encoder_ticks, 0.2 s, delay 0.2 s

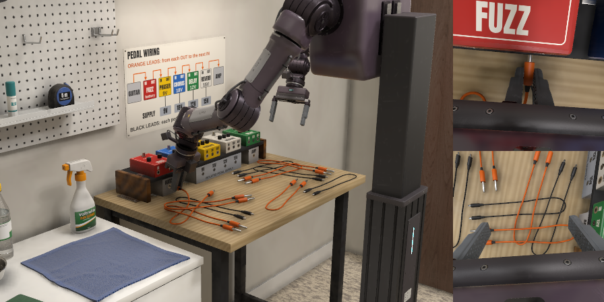R joints 42 56 -53 83 -79 4 4, 447 -263 184, -10 46 -88, 98 21 0, 110. L joints 21 27 -36 69 -37 -49 68, 546 215 38, 31 0 -95, 0 -100 0, 13. Torso joints 914. Base. Camera -833 1640 741, 61 -74 -28, -77 -64 1
2522,2687,1448,2988,1152,2097,2090,110,2290,2354,1635,2837,1628,1489,2821,13,914,0,0,2048

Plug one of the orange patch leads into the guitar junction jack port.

2528,2679,1445,2975,1148,2097,2085,110,2325,2332,1635,2783,1635,1502,2802,0,914,0,0,2048
